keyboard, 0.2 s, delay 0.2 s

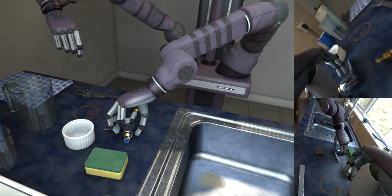R -239 241 692, 10 99 4, 62 -3 -78, 19, tips 15 17 122, 15 67 123, 7 35 80, -9 32 70, -22 31 63. L -54 409 506, -18 96 -21, 98 18 -3, 46, tips 15 -11 140, 24 -72 141, 6 -73 141, -9 -32 69, -22 -32 61. Camera 433, 1 50 86, 100 -1 0

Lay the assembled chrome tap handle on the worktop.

R> x1 L> d3 r27 w2
